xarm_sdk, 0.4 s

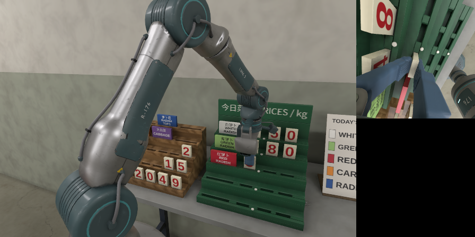R 539 -221 141, 6 0 -100, -100 1 -6, 11. Base. Camera -222 -318 593, 84 42 -35, 42 -90 -6
arm.set_servo_cartesian([539.0, -220.7, 140.6, -176.4, 0.0, -90.7])
arm.set_gripper_position(100)
base.move(0.0, 0.0, 0.0)

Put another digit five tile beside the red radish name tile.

arm.set_servo_cartesian([539.3, -220.5, 138.6, -176.5, -0.5, -90.7])
arm.set_gripper_position(0)
